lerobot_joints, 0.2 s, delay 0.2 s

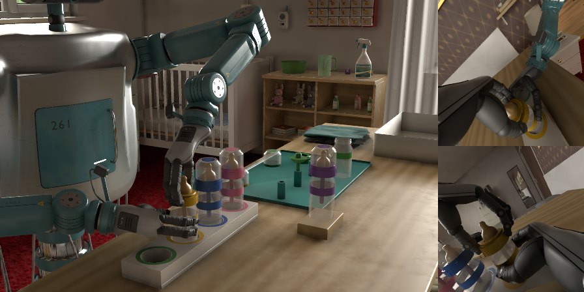R joints 43 34 -71 107 -19 -20 145, 478 43 875, 6 96 -26, 100 -6 0, 48, tips 15 14 124, 21 77 125, 4 77 125. L joints 119 31 -121 111 87 -29 18, 475 43 929, 0 1 -100, -45 89 1, 50, tips 16 -12 125, 21 -77 125, 4 -77 126. Torso joints 264. Base. Camera 1260 -578 1291, -71 66 -25, 68 73 -1
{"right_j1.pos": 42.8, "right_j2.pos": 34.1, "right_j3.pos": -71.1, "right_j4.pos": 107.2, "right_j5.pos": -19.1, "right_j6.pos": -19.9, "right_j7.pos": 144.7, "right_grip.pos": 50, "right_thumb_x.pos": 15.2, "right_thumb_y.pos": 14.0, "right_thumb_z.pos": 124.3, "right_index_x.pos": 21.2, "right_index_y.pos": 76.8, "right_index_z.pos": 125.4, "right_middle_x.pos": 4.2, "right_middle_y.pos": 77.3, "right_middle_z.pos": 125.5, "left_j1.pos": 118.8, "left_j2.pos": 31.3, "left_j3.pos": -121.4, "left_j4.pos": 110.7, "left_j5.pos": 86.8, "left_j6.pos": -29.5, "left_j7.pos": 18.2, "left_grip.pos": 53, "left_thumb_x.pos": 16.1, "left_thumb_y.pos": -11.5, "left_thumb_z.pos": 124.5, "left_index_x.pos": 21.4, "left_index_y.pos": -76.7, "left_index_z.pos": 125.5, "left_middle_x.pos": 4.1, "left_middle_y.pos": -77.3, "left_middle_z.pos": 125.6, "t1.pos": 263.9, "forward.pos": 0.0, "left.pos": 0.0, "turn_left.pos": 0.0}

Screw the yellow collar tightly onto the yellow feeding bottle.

{"right_j1.pos": 42.7, "right_j2.pos": 34.2, "right_j3.pos": -71.0, "right_j4.pos": 107.1, "right_j5.pos": -19.1, "right_j6.pos": -19.6, "right_j7.pos": 144.8, "right_grip.pos": 34, "right_thumb_x.pos": 18.7, "right_thumb_y.pos": 55.0, "right_thumb_z.pos": 111.3, "right_index_x.pos": 20.2, "right_index_y.pos": 49.1, "right_index_z.pos": 117.5, "right_middle_x.pos": 4.5, "right_middle_y.pos": 62.3, "right_middle_z.pos": 122.1, "left_j1.pos": 99.4, "left_j2.pos": 32.7, "left_j3.pos": -97.0, "left_j4.pos": 95.6, "left_j5.pos": 112.2, "left_j6.pos": -52.8, "left_j7.pos": -40.4, "left_grip.pos": 37, "left_thumb_x.pos": 16.9, "left_thumb_y.pos": -41.6, "left_thumb_z.pos": 118.5, "left_index_x.pos": 20.4, "left_index_y.pos": -57.2, "left_index_z.pos": 121.4, "left_middle_x.pos": 4.7, "left_middle_y.pos": -64.8, "left_middle_z.pos": 122.4, "t1.pos": 263.9, "forward.pos": 0.0, "left.pos": 0.0, "turn_left.pos": 0.0}
